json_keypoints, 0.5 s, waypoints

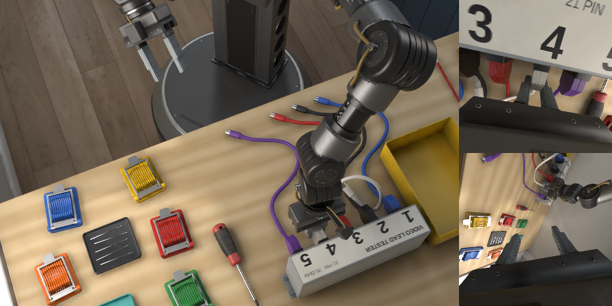R 433 120 326, 37 70 -61, -24 70 67, 64. L 492 505 58, 7 10 -99, 79 -61 0, 19. Camera 974 599 1417, -37 -23 -90, -50 86 -2
{"right": {"points": [388.7, 35.7, 399.6, 442.9, 90.5, 298.4, 422.4, 149.7, 354.5]}, "left": {"points": [483.1, 492.9, 177.0, 507.4, 492.8, 57.8, 476.3, 516.9, 58.0]}}

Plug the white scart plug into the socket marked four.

{"right": {"points": [390.6, 37.1, 399.2, 444.6, 91.8, 297.9, 424.2, 151.1, 353.8]}, "left": {"points": [485.1, 494.6, 175.6, 516.1, 489.9, 56.4, 471.9, 524.7, 56.8]}}
